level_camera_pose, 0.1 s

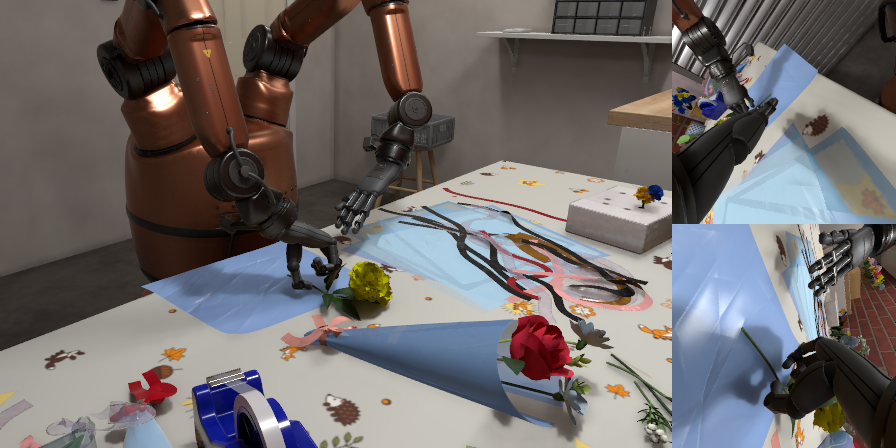R -21 391 763, 21 93 -31, 82 1 58, 12, tips 15 22 91, 14 57 92, 5 37 62, -8 34 55. L 65 362 970, 1 100 1, 62 -2 79, 25, tips 47 -87 63, 23 -121 81, 3 -129 85, -15 -123 81. Camera 1148, 0 35 94, 100 -1 0
R495598441521593469582501558012t500500500i500500500m500500500r500500500 L516590493501600501562498579025t500500500i500500500m500500500r500500500

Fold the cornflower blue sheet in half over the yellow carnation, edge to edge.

R494594442521593469582501558012 L516590493502600501562498579025i500500499r500499499
